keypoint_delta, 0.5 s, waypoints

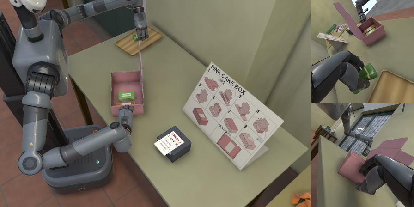R -150 1059 786, 2 79 62, 3 -62 79, 29, tips 17 24 123, 26 70 124, 6 70 125, -15 71 121. L -95 975 1328, -1 100 7, -30 -7 95, 34, tips 17 -20 124, 26 -71 125, 6 -71 125, -14 -67 121. Base. Camera 1107, 0 77 63, 100 0 0

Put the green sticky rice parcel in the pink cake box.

R500500500t500500500i500500500m500500500r500500500 L435493400506500501494501508t500498500i500501500m500500500r500501500 B500500500
